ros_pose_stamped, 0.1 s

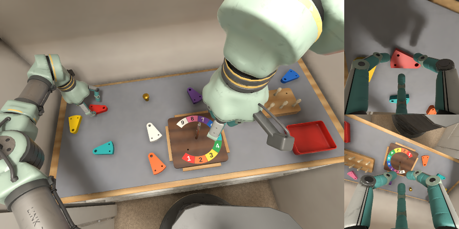R 379 50 346, 0 0 -100, 0 100 0, 24, tips 0 -20 147, 17 10 147, -17 10 147. L 573 510 49, 1 -6 -100, 82 -57 4, 55, tips 0 36 147, 31 -18 147, -30 -18 147. Base. Camera 232 127 683, 43 6 -90, 3 -100 -5
right_pose: {position: {x: 0.3791, y: 0.0497, z: 0.3456}, orientation: {x: 0.000, y: -1.000, z: 0.001, w: 0.001}}
right_gripper: {position: 0.0235}
right_thumb: {thumb_x: 0.0000, thumb_y: -0.0202, thumb_z: 0.1466}
right_index: {index_x: 0.0170, index_y: 0.0096, index_z: 0.1466}
right_middle: {middle_x: -0.0170, middle_y: 0.0096, middle_z: 0.1466}
left_pose: {position: {x: 0.5734, y: 0.5102, z: 0.0487}, orientation: {x: 0.885, y: 0.465, z: -0.011, w: 0.029}}
left_gripper: {position: 0.0550}
left_thumb: {thumb_x: 0.0000, thumb_y: 0.0359, thumb_z: 0.1467}
left_index: {index_x: 0.0307, index_y: -0.0176, index_z: 0.1468}
left_middle: {middle_x: -0.0304, middle_y: -0.0178, middle_z: 0.1468}
base: {forward: 0.0000, left: 0.0000, turn_left: 0.000}

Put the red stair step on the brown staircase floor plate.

right_pose: {position: {x: 0.3792, y: 0.0499, z: 0.3455}, orientation: {x: 0.000, y: -1.000, z: 0.000, w: 0.001}}
right_gripper: {position: 0.0239}
right_index: {index_x: 0.0175, index_y: 0.0096, index_z: 0.1466}
right_middle: {middle_x: -0.0175, middle_y: 0.0096, middle_z: 0.1466}
left_pose: {position: {x: 0.5735, y: 0.5105, z: 0.0270}, orientation: {x: 0.885, y: 0.465, z: -0.009, w: 0.027}}
left_gripper: {position: 0.0558}
left_thumb: {thumb_x: 0.0000, thumb_y: 0.0361, thumb_z: 0.1464}
left_index: {index_x: 0.0310, index_y: -0.0177, index_z: 0.1469}
left_middle: {middle_x: -0.0307, middle_y: -0.0180, middle_z: 0.1469}
